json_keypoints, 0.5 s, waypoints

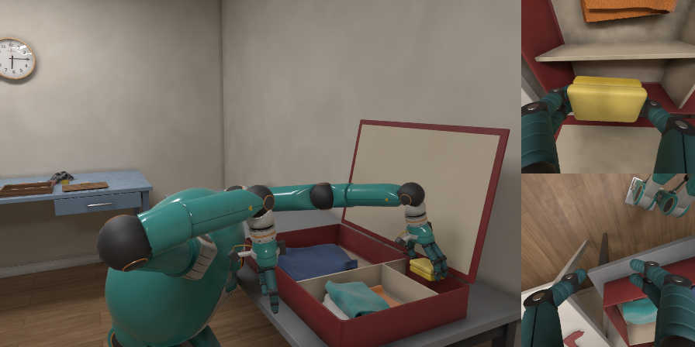R 309 -284 160, 13 5 -99, -30 96 1, 61, tips 0 -40 145, 12 39 147, -12 39 146. L 725 44 123, 27 10 -96, -49 87 -4, 86, tips 0 50 146, 12 -52 148, -12 -53 147. Base. Camera 432 -1102 608, -18 97 -18, 98 18 0
{"right": {"points": [293.9, -290.0, 279.3, 321.3, -322.8, 160.0, 297.2, -245.1, 160.9], "thumb": [0.0, -39.8, 145.3], "index": [11.5, 38.5, 146.6], "middle": [-11.5, 38.6, 146.3]}, "left": {"points": [692.2, 31.6, 238.0, 699.0, 90.1, 120.8, 750.4, -2.3, 125.5], "thumb": [0.0, 50.1, 146.0], "index": [11.5, -52.4, 147.7], "middle": [-11.5, -53.4, 147.2]}, "base": [0.0, 0.0, 0.000]}

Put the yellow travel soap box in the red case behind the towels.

{"right": {"points": [293.7, -290.1, 279.4, 321.1, -323.0, 160.1, 297.0, -245.0, 161.0], "thumb": [0.0, -39.4, 145.3], "middle": [-11.5, 38.5, 146.4]}, "left": {"points": [705.4, 30.8, 190.7, 714.6, 81.4, 73.0, 758.9, 1.7, 77.7], "thumb": [0.0, 33.9, 145.2], "index": [11.5, -40.0, 147.8], "middle": [-11.5, -38.9, 147.3]}, "base": [0.1, -0.2, 0.000]}
